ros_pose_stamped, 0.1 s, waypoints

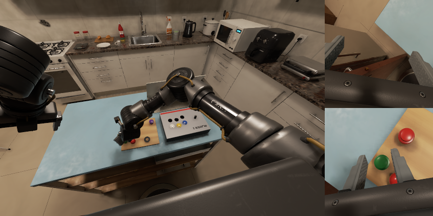R 470 153 87, 41 39 -83, 71 -71 1, 40. L 382 356 381, 5 62 -78, 41 -73 -55, 110. Base. Camera 126 -15 681, 64 -14 -75, -22 -98 0
right_pose: {position: {x: 0.4696, y: 0.1526, z: 0.0869}, orientation: {x: -0.883, y: -0.366, z: -0.274, w: 0.108}}
right_gripper: {position: 0.0403}
left_pose: {position: {x: 0.3818, y: 0.3557, z: 0.3810}, orientation: {x: -0.925, y: -0.189, z: -0.091, w: 0.315}}
left_gripper: {position: 0.1100}
base: {forward: 0.0000, left: 0.0000, turn_left: 0.000}

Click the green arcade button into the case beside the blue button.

right_pose: {position: {x: 0.4704, y: 0.1518, z: 0.0771}, orientation: {x: -0.879, y: -0.373, z: -0.275, w: 0.111}}
left_pose: {position: {x: 0.3821, y: 0.3543, z: 0.3805}, orientation: {x: -0.926, y: -0.189, z: -0.089, w: 0.313}}
base: {forward: 0.0006, left: 0.0000, turn_left: 0.000}
